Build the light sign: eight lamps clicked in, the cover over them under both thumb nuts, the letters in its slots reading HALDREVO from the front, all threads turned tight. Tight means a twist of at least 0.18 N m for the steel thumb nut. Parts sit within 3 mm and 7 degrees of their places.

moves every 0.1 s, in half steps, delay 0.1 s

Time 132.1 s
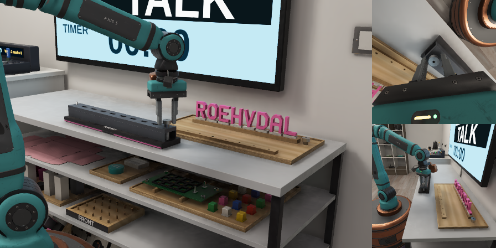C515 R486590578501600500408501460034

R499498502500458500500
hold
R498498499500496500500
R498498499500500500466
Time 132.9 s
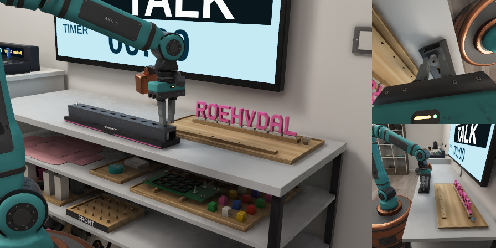C515 R486590578500600500427500432023

R498498499500542500500
R498498499500574500500
R498498499500602500500
R498498499500618500500
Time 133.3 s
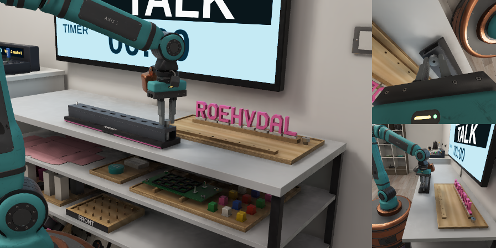C515 R486590578500600500412500453023

R498498499500626500500
R498498499500628500500
R498498499500630500500
R498498499500630500500
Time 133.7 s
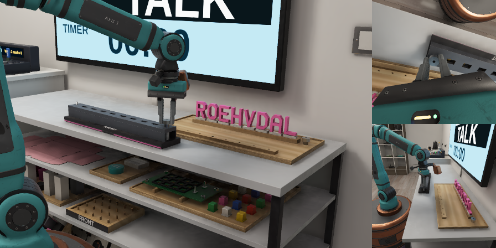C515 R486591578500600500403500523023

R498498499501630498500
R498498499501630498500
R498498499500630500500
R498498499500630500500
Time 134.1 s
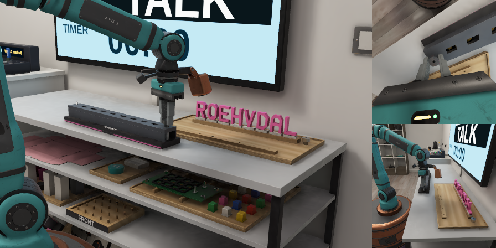C515 R486591578500600500445500584023

R498498499500630500500
R498498499500630500500
R498498499500630500500
R498496499500624500500
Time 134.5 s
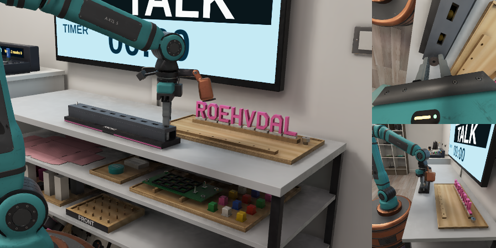C515 R486591578500600500518500598023

R498496499500610500500
R498496499500590500500
R498496499500572500500
R498496499500558500500
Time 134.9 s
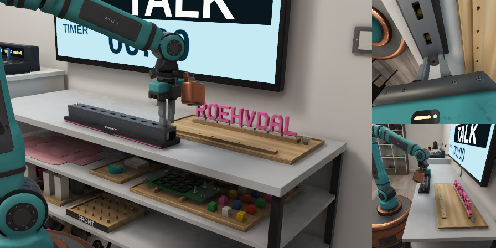C515 R486591578500600500574500567023

R498496499500544500500
R498496499500532500500
hold
hold
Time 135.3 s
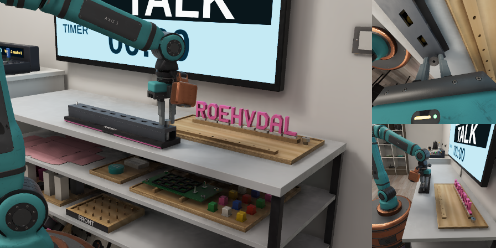C515 R486591578500600500586500552023

hold
hold
R497496500500504500513
hold
hold
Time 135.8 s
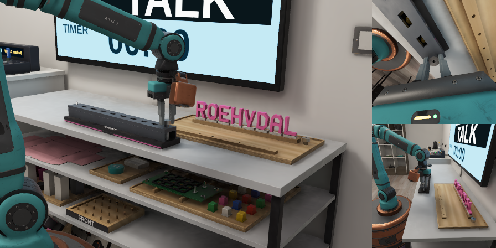C515 R486591578500600500586500551023

R498498499
R498496499
R498482499
R503464500500496500500
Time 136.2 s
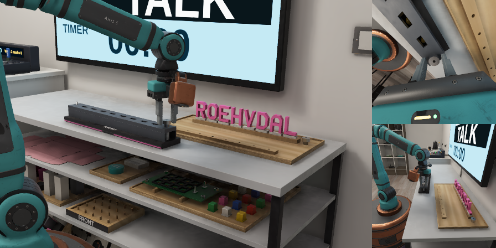C515 R486590578500600500587500550036

R523454501500476500500
R548456502500452500500
R571468503500432500500
R584478503500420500500
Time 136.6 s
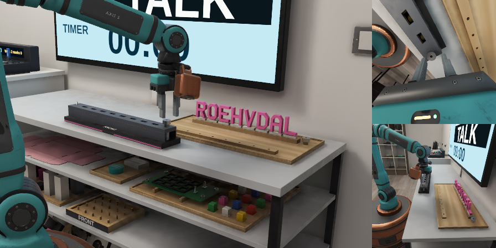C515 R491583578500600500578500563036

R588486504500414500500
R588490504500412500500
R588494504501412498500
R588494504501412498500
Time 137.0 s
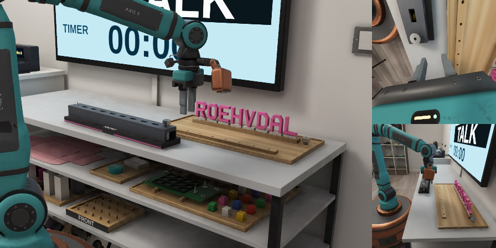C515 R504581579499600500544500590036

R588494504501412498500
R588496504500412497500
R588496504500410497500
R588498504500410500500
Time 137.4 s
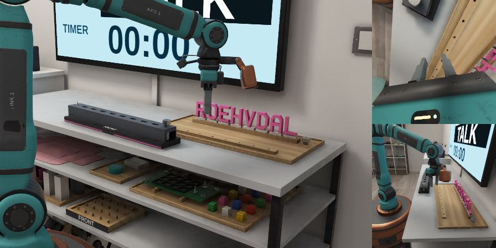C515 R521581581500600500488500599036

R588498504500412500500
R588498504500412500500
R588496504501412498500
R588496504501412498500
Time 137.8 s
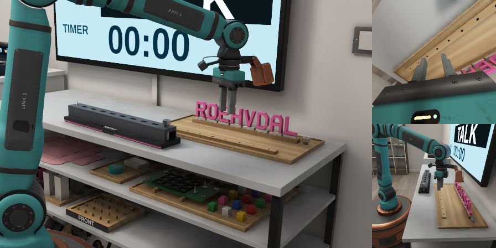C515 R534581581500600500446500584036

R588498504501412498500
R588500504500412500500
R588498504500410500500
R588500504500410500500
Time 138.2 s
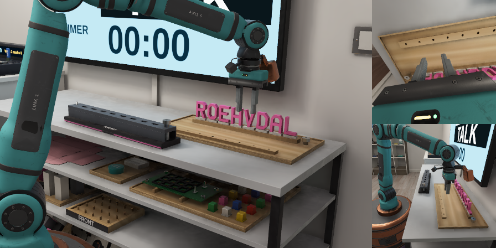C515 R549581582500600500411500546036

R588500504500412500500
R588500504500412500500
R588500504500412500500
R588500504501412498500
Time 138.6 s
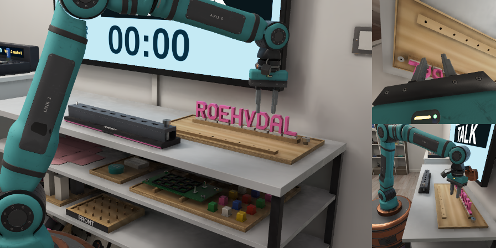C515 R566581584500600500401500490036

R590500506501412498500
R590502506501412498500
R588504504498412499500
R585508504498412499500
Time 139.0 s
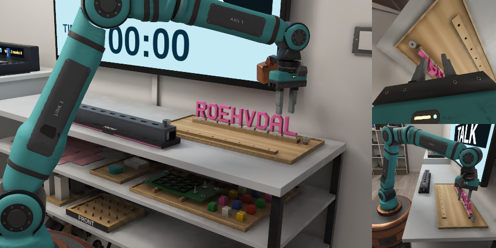C515 R579581585500600501415500448036

R577518505498422499500
R563532503500436500500
R540552502500458500500
R518564500
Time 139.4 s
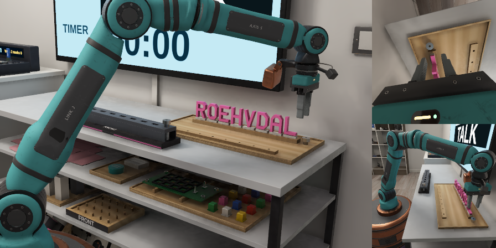C515 R593584585500600500447500415036

R504560501
R499546502
R497528500
R497516500
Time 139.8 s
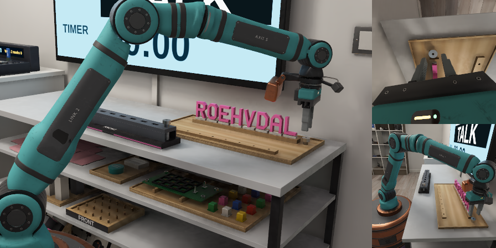C515 R595594585500600500456500410036

hold
R499502502
hold
hold
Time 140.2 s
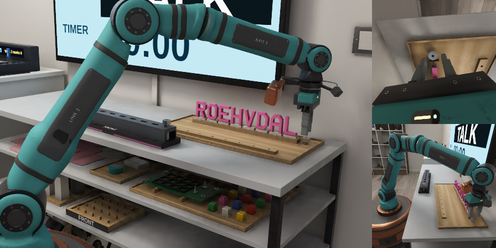C515 R595597585500600500455500410036

hold
hold
hold
hold
hold
R497498500
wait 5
R500510503
R503524503500498500500
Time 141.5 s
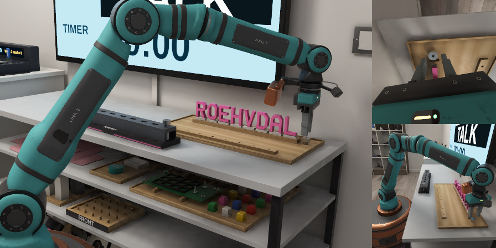C515 R595597586500600500455500410036

R503536503
R500536500
R497522500
R497508500
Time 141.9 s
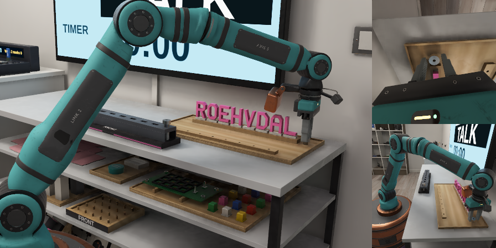C515 R596603586500600500456500410036

hold
R497498500500500500464
hold
hold
